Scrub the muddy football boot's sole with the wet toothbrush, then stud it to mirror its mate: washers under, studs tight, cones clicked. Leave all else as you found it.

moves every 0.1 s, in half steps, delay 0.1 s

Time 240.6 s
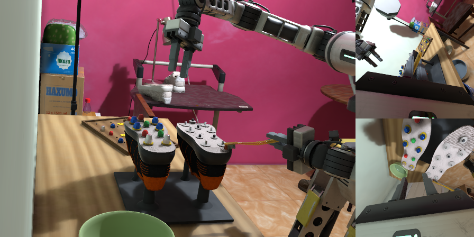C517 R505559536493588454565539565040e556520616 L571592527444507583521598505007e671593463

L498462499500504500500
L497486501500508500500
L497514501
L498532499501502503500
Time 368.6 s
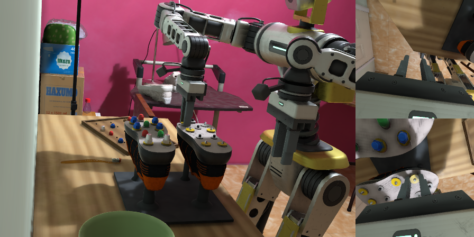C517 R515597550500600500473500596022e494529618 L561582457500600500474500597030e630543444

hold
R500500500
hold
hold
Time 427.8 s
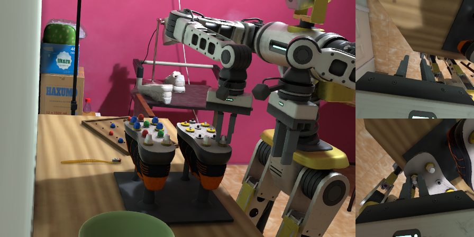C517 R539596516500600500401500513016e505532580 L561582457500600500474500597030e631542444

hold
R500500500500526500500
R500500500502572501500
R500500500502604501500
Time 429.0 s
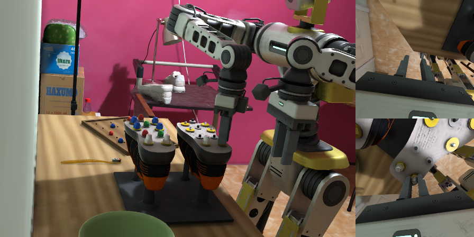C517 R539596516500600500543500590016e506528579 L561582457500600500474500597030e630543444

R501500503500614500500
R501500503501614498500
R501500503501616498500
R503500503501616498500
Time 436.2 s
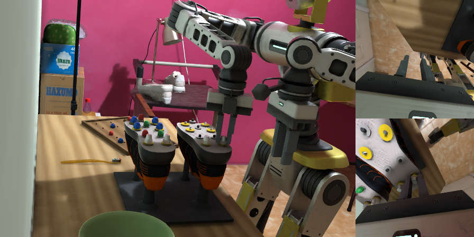C517 R539596516500600499598500482016e506526579 L561582457500600500474500597030e631542444

R502502505501614498500
R502502505501614498500
R502502505503614499500
R504502506503616499500e508480497
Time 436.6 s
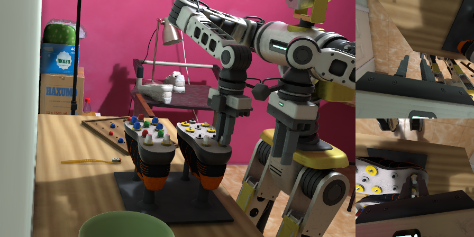C517 R539596516500600499549499413016e507523579 L561582457500600500474500597030e631542444

R505502504501616498500
R505502504501614498500
R505502504501614498500
R506502502501588498500
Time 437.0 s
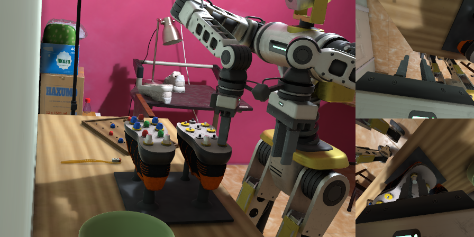C517 R539596517499600500465499406016e508519578 L561582457500600500474500597030e630542444

R506502502501542498500
hold
hold
R500500500500500500500
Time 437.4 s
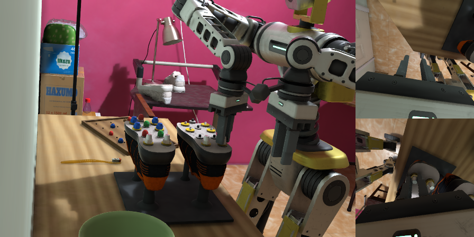C517 R539596517499600500438499421016e509517578 L561582457500600500474500597030e630542444

hold
hold
hold
R500500500500498500511
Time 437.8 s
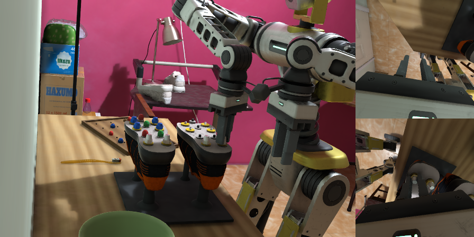C517 R539596517499600500438499421016e509517578 L561582457500600500474500597030e631542444

hold
R500500500500500500500
hold
R500500500500498500500
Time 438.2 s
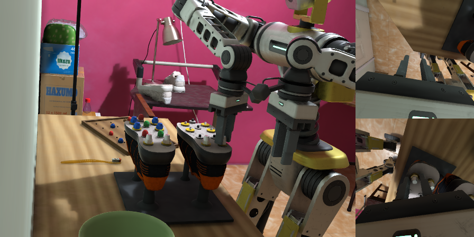C517 R539596517499600500439499421027e509517578 L561582457500600500474500597030e631542444

R502500501501462498500
R504500502501416498500
R504502502501394498500
R502502501500390500500
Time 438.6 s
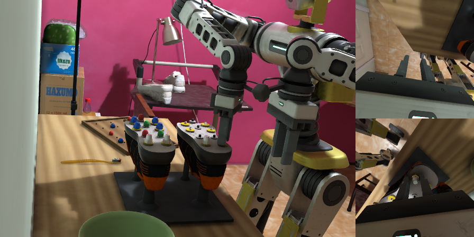C517 R540596517500600500476500403027e508519578 L561582457500600500474500597030e631542444

R501500498500390500500
R501500498500390500500
R500500500500390500500
R500500500500390500500
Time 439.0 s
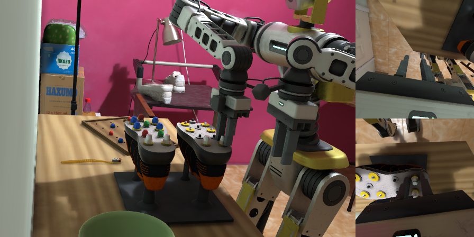C517 R540596517500600501556500417027e507523578 L561582457500600500474500597030e631542444

R500500500500390500500
R500500500500390500500
R500500500500390500500
R502500501500390500500
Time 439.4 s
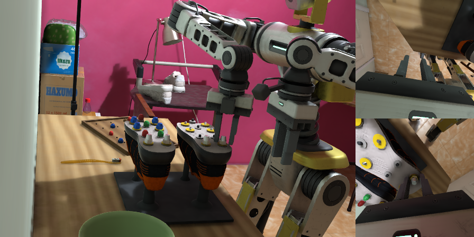C517 R540596517500600501599500486027e506526578 L561582457500600500474500597030e631542444

R502500501500390500500
R500500500500390500500
R500500500500390500500
R500500500500390500500
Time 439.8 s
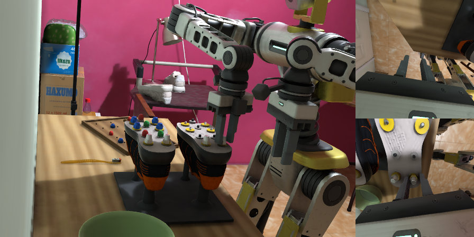C517 R540596517499600500577500564027e506528579 L561582457500600500474500597030e631542444

R500500500500390500500
R500500500500390500500
R500500500500390500500
R498500499500394500500
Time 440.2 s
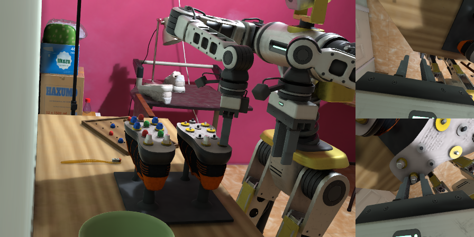C517 R540596517499600500504501600027e505530579 L561582457500600500474500597030e631542444

R498500499500428500500
R500502500500472500500
R500500500500494500500
R500500500
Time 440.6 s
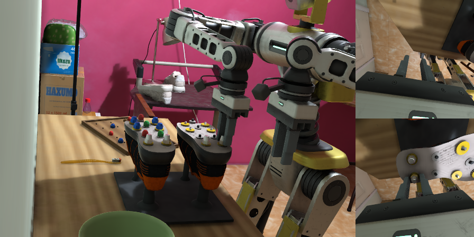C517 R540596517500600499462501592027e505531579 L561582457500600500474500597030e631542444

hold
R500500500500502500473
hold
hold
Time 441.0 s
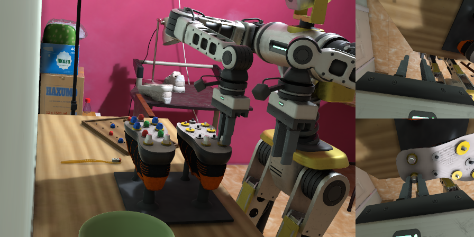C517 R540596517500600499462501593016e505531579 L561582457500600500474500597030e631542444

hold
R499500502500502500500
R500500500501538498500e503490497
R500500500501586498500
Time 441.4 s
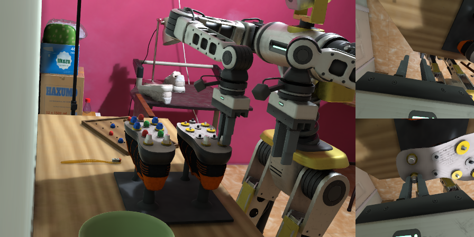C517 R540596517500600499466501594016e505531580 L561582457500600500474500597030e631542444

R500500500501610498500
R498500499501614498500
R498500499501616498500
R498500499500616500500
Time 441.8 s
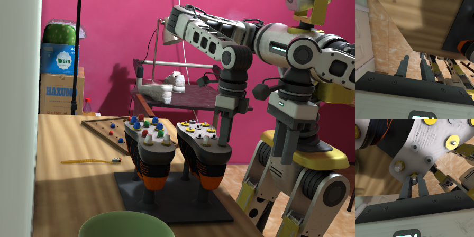C517 R540596516500600500545500589016e506529579 L561582457500600500474500597030e630543444

R497500501502616501500
R497500501500616500500
R497500501500616500500
R497500503500614500500
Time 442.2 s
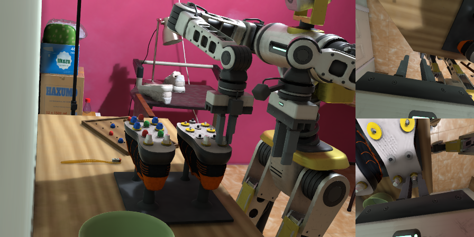C517 R539596516500600499598500522016e506527579 L561582457500600500474500597030e630543444

R497500503500614500500
R497500503501616498500
R498500504501616498500
R498500506502616501500
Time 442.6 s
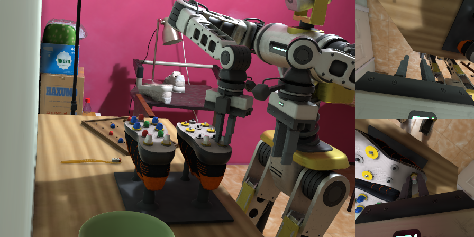C517 R539596516500600499579499439016e506525579 L561582457500600500474500597030e630543444

R498500506502616501500
R499500506502616501500
R499500506502616501500
R500502504501614498500
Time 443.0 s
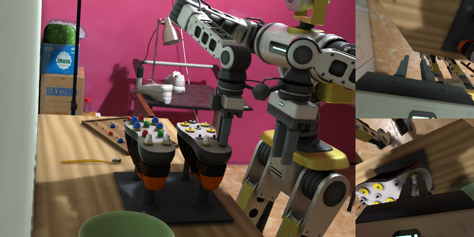C517 R539596516499600499505499400016e507522579 L561582457500600500474500597030e630543444

R500502504501578498500
R500500504502534501500
hold
hold
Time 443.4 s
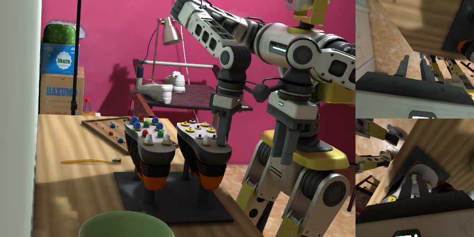C517 R539596517499600500461499408017e508519579 L561582457500600500474500597030e630543444

R500500500500500500500
hold
hold
hold
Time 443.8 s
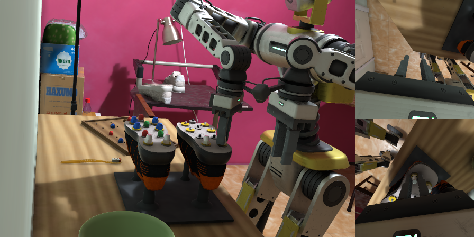C517 R539596517499600500460499408017e508519578 L561582457500600500474500597030e630543444

R500500500500500500512
hold
hold
hold
